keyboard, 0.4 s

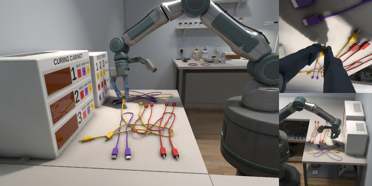R -72 264 780, 10 92 -37, 99 -11 -1, 12. Base. Camera 314, -1 30 96, 100 3 0

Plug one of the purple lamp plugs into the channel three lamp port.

> d66 r1 s16 e23 x12
